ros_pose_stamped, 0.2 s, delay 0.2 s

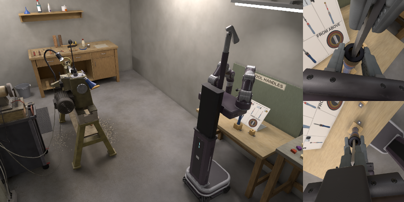R 441 65 368, 10 -7 -99, -71 -70 -2, 10. L 440 66 274, 54 -62 -57, -76 -65 -1, 38. Base. Camera -1439 -1228 1524, 42 76 -49, 88 -48 0
right_pose: {position: {x: 0.4412, y: 0.0646, z: 0.3680}, orientation: {x: 0.921, y: -0.384, z: 0.059, w: 0.014}}
right_gripper: {position: 0.0100}
left_pose: {position: {x: 0.4403, y: 0.0659, z: 0.2736}, orientation: {x: 0.804, y: -0.373, z: 0.422, w: 0.192}}
left_gripper: {position: 0.0382}
base: {forward: 0.0000, left: 0.0000, turn_left: 0.000}

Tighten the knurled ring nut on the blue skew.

right_pose: {position: {x: 0.4421, y: 0.0670, z: 0.3681}, orientation: {x: 0.996, y: 0.056, z: 0.063, w: -0.005}}
right_gripper: {position: 0.0000}
left_pose: {position: {x: 0.4407, y: 0.0661, z: 0.2736}, orientation: {x: 0.804, y: -0.374, z: 0.422, w: 0.189}}
left_gripper: {position: 0.0003}
base: {forward: 0.0001, left: 0.0000, turn_left: 0.000}
